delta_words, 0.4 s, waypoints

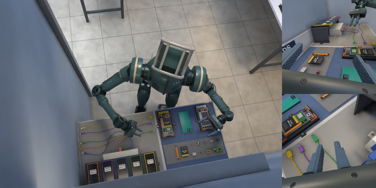R 69 1559 248, 70 68 -22, -31 0 -95, 24. L 523 1515 276, -90 7 -44, -39 35 85, 110. Base. Camera 2515, 5 94 33, 100 -5 0

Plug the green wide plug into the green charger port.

R right 70 down 65 away 24 ccw 28
